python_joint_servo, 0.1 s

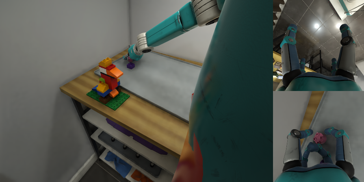R joints 29 56 -54 47 14 -18 -98, 532 -669 28, 65 -41 -64, -54 35 -77, 0, tips 0 -28 123, 30 0 123, 0 -17 79, -30 0 123. L joints -55 49 40 137 -113 93 -88, 99 518 185, 0 0 -100, 0 -100 0, 126, tips 0 73 123, 73 0 123, 0 -73 123, -73 0 123. Torso joints 592. Base. Head -58 40. Camera 120 -72 376, 41 -65 -64, -85 -53 0
right.servo_j([0.499, 0.973, -0.949, 0.821, 0.246, -0.321, -1.702])
right.gripper.move(0.000)
right.move_thumb(0.000, -0.028, 0.123)
right.move_index(0.030, 0.000, 0.123)
right.move_middle(0.000, -0.017, 0.079)
right.move_ring(-0.030, 0.000, 0.123)
left.servo_j([-0.954, 0.861, 0.695, 2.395, -1.979, 1.626, -1.529])
left.gripper.move(0.126)
left.move_thumb(0.000, 0.073, 0.123)
left.move_index(0.073, 0.000, 0.123)
left.move_middle(0.000, -0.073, 0.123)
left.move_ring(-0.073, 0.000, 0.123)
torso.move(0.592)
base.move(0.000, 0.000, 0.000)
head.move(-1.011, 0.697)

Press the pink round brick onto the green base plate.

right.servo_j([0.500, 0.956, -0.945, 0.795, 0.231, -0.309, -1.697])
right.move_thumb(0.000, -0.029, 0.123)
right.move_index(0.029, 0.000, 0.123)
